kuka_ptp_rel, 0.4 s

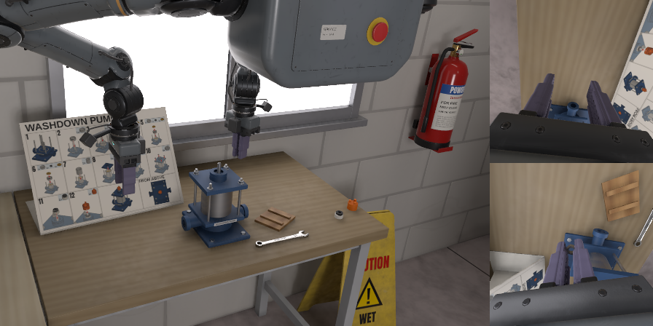R joints 74 22 -112 88 -61 -14 45, 435 -111 962, 1 0 -100, -94 -35 -1, 12. L joints 67 57 -107 118 -62 -27 56, 313 269 987, 0 0 -100, 100 0 0, 50. Torso joints 645. Base. Camera -747 577 1570, 78 -47 -42, -48 -87 9

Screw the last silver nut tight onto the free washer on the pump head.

R: PTP_REL {A1 6.59, A2 -3.07, A3 -4.77, A4 6.85, A5 0.69, A6 2.74, A7 -32.10}
R: GRIP(9.9)
